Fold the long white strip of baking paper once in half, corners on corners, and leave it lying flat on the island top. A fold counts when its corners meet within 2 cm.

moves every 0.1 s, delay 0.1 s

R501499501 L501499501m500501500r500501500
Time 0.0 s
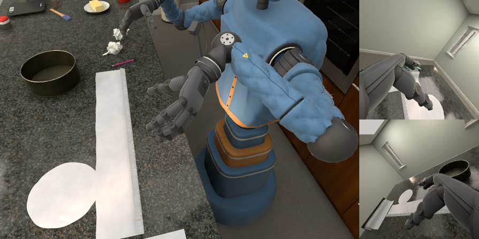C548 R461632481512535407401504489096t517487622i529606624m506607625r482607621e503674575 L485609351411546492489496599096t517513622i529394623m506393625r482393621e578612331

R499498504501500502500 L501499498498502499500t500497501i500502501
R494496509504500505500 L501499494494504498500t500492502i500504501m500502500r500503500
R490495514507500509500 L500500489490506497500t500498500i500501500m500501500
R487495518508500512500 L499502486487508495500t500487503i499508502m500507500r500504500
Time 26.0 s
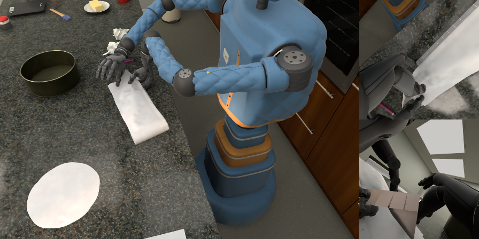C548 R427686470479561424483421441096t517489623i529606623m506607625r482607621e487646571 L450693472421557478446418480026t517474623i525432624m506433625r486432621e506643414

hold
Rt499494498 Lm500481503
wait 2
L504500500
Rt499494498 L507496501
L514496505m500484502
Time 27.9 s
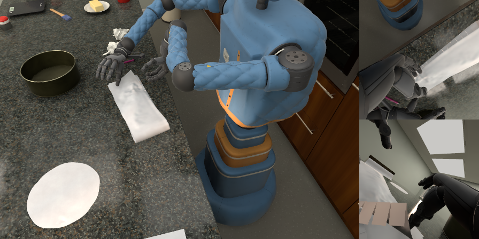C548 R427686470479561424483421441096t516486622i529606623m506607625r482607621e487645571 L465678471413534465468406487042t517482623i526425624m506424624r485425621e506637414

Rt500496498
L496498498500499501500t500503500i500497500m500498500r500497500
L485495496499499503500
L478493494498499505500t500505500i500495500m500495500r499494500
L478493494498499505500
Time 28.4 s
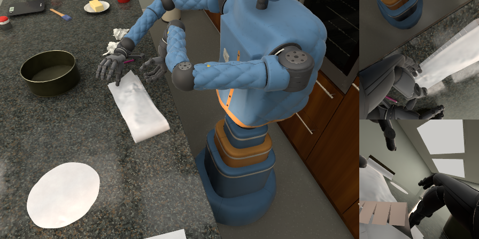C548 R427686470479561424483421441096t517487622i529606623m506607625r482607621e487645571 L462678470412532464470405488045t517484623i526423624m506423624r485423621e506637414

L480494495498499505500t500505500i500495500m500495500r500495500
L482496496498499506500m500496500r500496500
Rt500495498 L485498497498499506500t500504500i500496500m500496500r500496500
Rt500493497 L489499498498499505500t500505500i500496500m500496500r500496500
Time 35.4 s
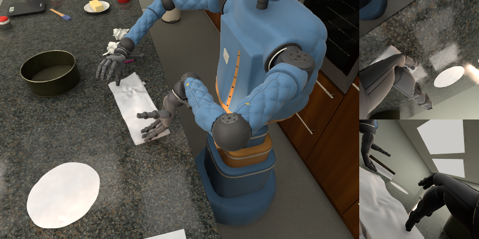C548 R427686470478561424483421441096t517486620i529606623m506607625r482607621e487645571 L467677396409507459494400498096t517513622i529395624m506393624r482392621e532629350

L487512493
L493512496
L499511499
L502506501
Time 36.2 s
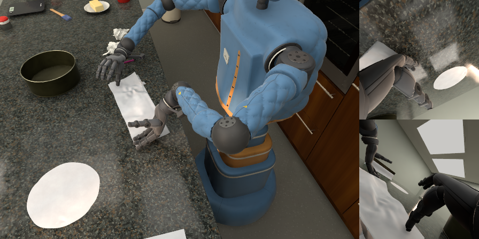C548 R427686470479561424483421441096t517486620i529606623m506607625r482607621e487645571 L460683393409507460493400497096t517512622i529395624m506396625r482392621e531632350

L500482521m500499500
L499481533m500501500
L498481541
R501501501 L497485545e472493535
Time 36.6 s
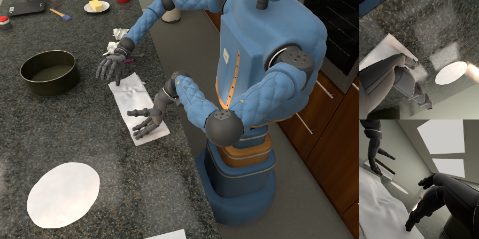C548 R427686470478561424483421441096t517486620i529606623m506607625r482607621e487645571 L460676401409507460494400498096t517512622i529395624m506392625r482392621e526629356

L496490546
L496492547
L496494547
L495495547
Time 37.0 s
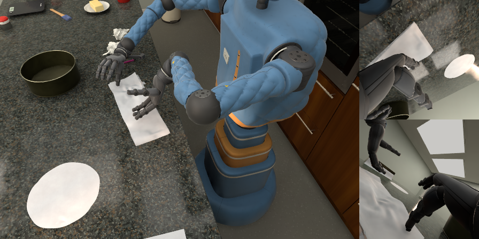C548 R427686470479561424483421441096t517486620i529606623m506607625r482607621e487645571 L458671421409507459494400498096t517512622i529395624m506393624r482392621e515627372

L495497546
L495498539
L496498530
L499498515
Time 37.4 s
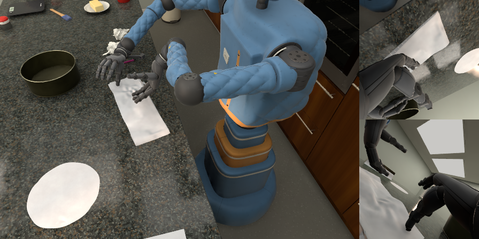C548 R427686470479561424483421441096t517486620i529606623m506607625r482607621e487645571 L456670439409507459493400498096t517512622i529395624m506393624r482392621e508628391

Rt499497499
L501499499
hold
R501500500
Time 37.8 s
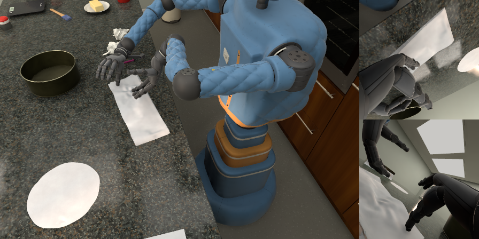C548 R427686471479561424483421441096t517486620i529606623m506607625r482607621e487645571 L455670445409507459494400498096t517512622i529395624m506393624r482392621e507629395

R501493500
R501484501 L501499500
R500477507500503500500t500501501 L500498508500502500500
R500475515500506500500t500503502 L499498517500504500500
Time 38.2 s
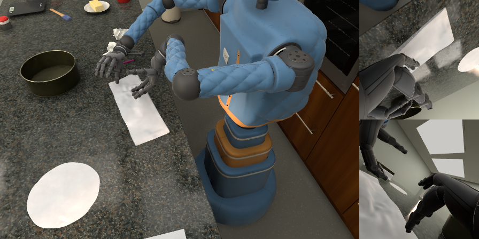C548 R426682471478561424483421441096t516483619i529606623m506607625r482607621e487644572 L454670446409507460494400498096t517512622i529395624m506393624r482392621e507629395

R498474527500509500500 L496498526500506500500
R496472534500511500500 L494499532501507500500e497513520
R496475539501513500500t500501501e522490529 L493499533501507500500e498524520
R497478541501514500500e525492529 L493500532500508500500e499520522
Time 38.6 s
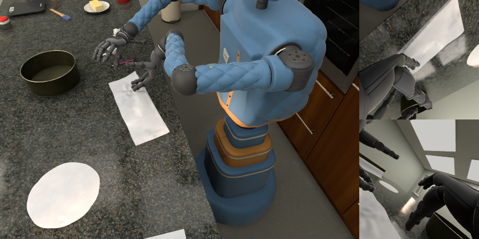C548 R424671484467562429474421444096t516486621i529606623m506607625r482607621e494639583 L452670458406507468493400497096t517512622i529395624m506393624r482392621e506631402

R498480542501514500500 L493499532500508501500
R498484543501514499500 L493500533500509501500
R498488544501514499500 L491503532500509500500e502512521
R499491544501513500500 L490505530500508500500e503516521
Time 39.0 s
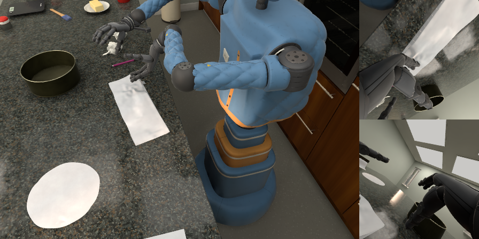C548 R422664504453563438461423450096t517487622i529606623m506607625r482607621e506637595 L448671473402507480493400499096t517512622i529395624m506393624r482392621e505636412

R500494537501511500500 L492506525500507500500
R501496528501508500500 L494504519500506501500
R501498514500504500500 L497501509
L500500502
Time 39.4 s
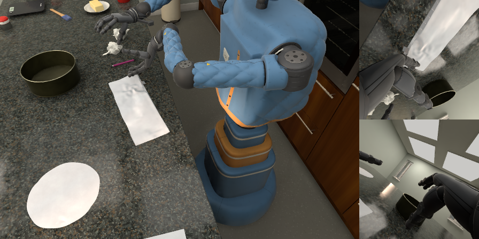C548 R422662519445564447454423455096t517487622i529606623m506607625r482607621e517637602 L444673484401507489493400500096t517512622i529395624m506393625r482392621e506640420

hold
R502498499
hold
hold
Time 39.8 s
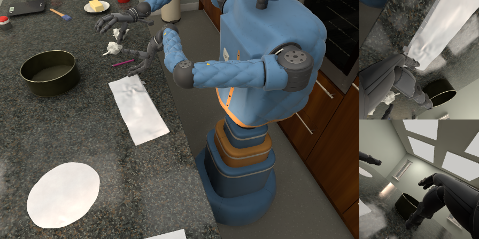C548 R421662520445564446454423456096t517487622i529606623m506607625r482607621e518637603 L444674484401507489494400500096t517512622i529395624m506393625r482392621e507640420

hold
hold
R502499497 L501498499
R503499496
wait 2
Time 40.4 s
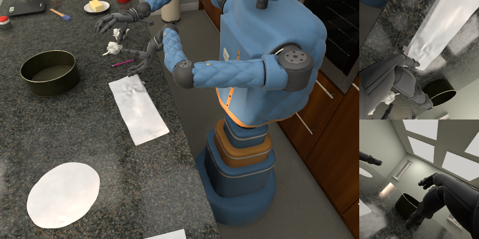C548 R422663519445564446454423456096t517487622i529606623m506607625r482607621e518637603 L444673484401507489493400499096t517512622i529395624m506393625r482392621e506640420

hold
L501507500
L501516500e503516502
L503518501e504522502
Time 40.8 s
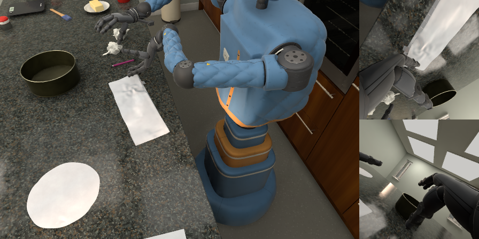C548 R422663519445564446454423456096t517487622i529606623m506607625r482607621e518637603 L444675484401506489494400499096t517512622i529395624m506393625r482392621e507641421

L504514501e504518502
L504511501e504513502
L503510501e504512502
L503510500e504513501
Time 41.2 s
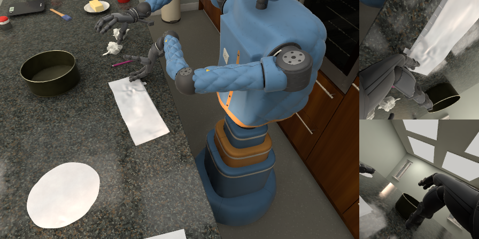C548 R422663519445564446454423456096t517487622i529606623m506607625r482607621e518637603 L444681485401507489494400499096t517512622i529395624m506393625r482392621e508648421

L502508499e503512501
L501506498m500495499e503509500
L500503498500500499500m500492499e501503500
L500495498m500489498r500499500
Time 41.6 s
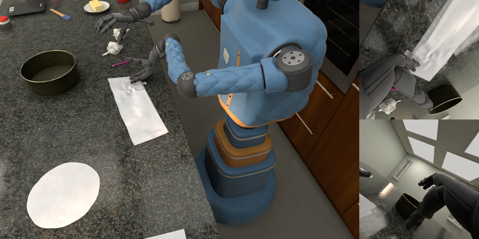C548 R422662519445564446454423456096t517487622i529606623m506607625r482607621e518637603 L445684485401506489494400499096t517512622i529395624m506400626r482394621e509653422

L501486498m500488497
L503478497500500498500m500490497e496484498
L506471495501500495500m500497499e494478496
L510464490501500491500m500503501e493472491
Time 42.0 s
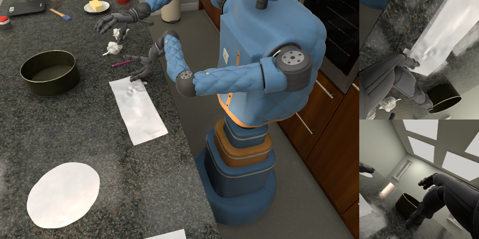C548 R422663519445564446454423456096t517487622i529606623m506607625r482607621e518637603 L445680485401509489491400499096t517512622i529395624m506389624r482393621e508649421

L514461485501500488500m500504501e493462485
L518462479501500488500m500504501e494454478
L523467475501500489500e497453474
L527474472501499490500e501456471
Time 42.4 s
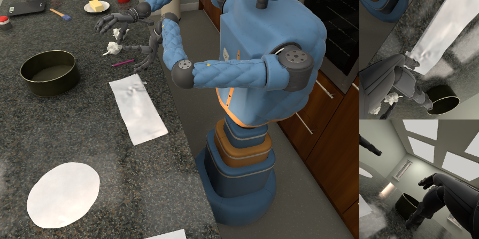C548 R422662519445564446454423456096t517487622i529606623m506607625r482607621e518637603 L449667480403522490478403498096t517512622i529395624m506392624r482393621e505633414

L529479471501499490500e505458469
L526485473501499492500e506472472
L520490479501499494500
L511495488
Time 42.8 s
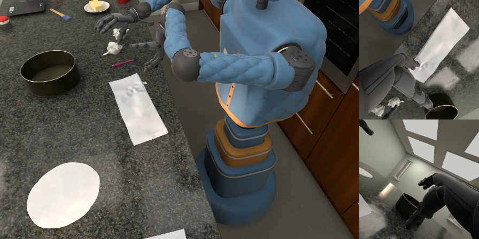C548 R422662519445564446454423456096t517487622i529606623m506607625r482607621e518637603 L462657467408537490463407496096t517512622i529395624m506393625r482393621e507617401

hold
L501499499
L502499499500500500500
hold
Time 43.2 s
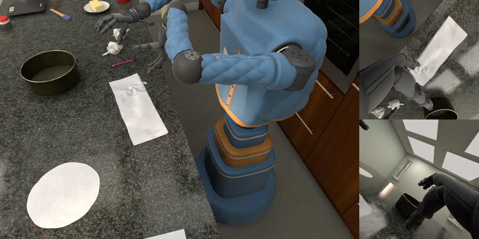C548 R422663519445564446454423456096t517487622i529606623m506607625r482607621e518637603 L464656465409540490460408496096t517512622i529395624m506393625r482393621e507616398

hold
hold
hold
hold
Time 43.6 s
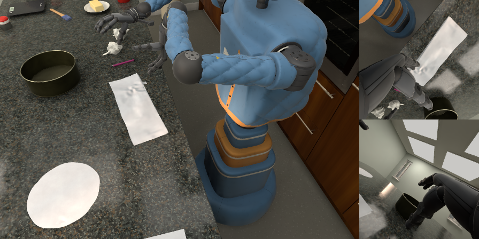C548 R422663519445564446454423456096t517487622i529606623m506607625r482607621e518637603 L465656464409540490460408496096t517512622i529395624m506393625r482393621e507616398

hold
hold
hold
hold
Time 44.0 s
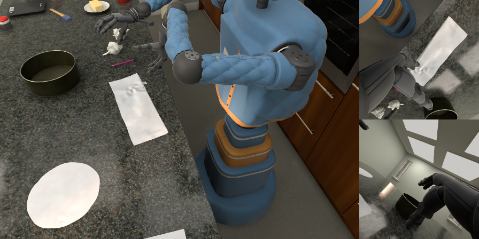C548 R422663519445564446454423456096t517487622i529606623m506607625r482607621e518637603 L465656464409540490460408496096t517512622i529395624m506393625r482393621e507616398

hold
hold
hold
hold
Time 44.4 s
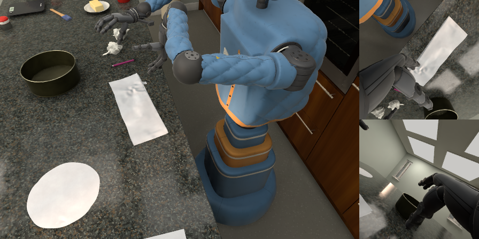C548 R422663519445564446454423456096t517487622i529606623m506607625r482607621e518637603 L465656464409540490460408496096t517512622i529395624m506393625r482393621e507616398

done
